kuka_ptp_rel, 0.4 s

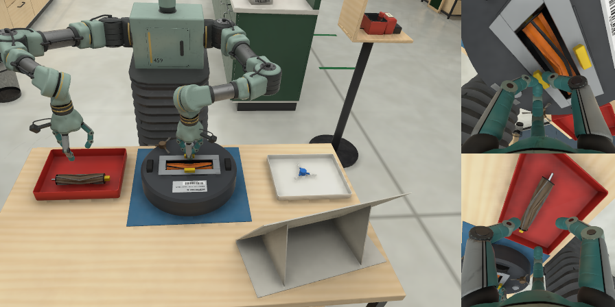R joints 103 52 -103 101 -115 103 16, 496 -305 947, 0 0 -100, -100 1 0, 66, tips 0 -41 147, 35 20 147, -35 20 147. L joints 89 23 -91 96 -122 109 32, 483 71 903, -7 1 -100, 99 -11 -7, 5, tips 0 16 145, 2 -6 145, -7 -5 143. Torso joints 331. Base. Camera 1431 58 1720, -75 12 -65, 11 99 6

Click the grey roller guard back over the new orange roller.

R: PTP_REL {A1 -0.02, A2 -0.08, A3 -0.01, A4 -0.09, A5 0.01, A6 0.00, A7 -0.02}
R: GRIP(66.1)
L: PTP_REL {A1 -0.53, A2 0.83, A3 0.16, A4 3.12, A5 -2.41, A6 -1.56, A7 2.90}
L: GRIP(29.6)
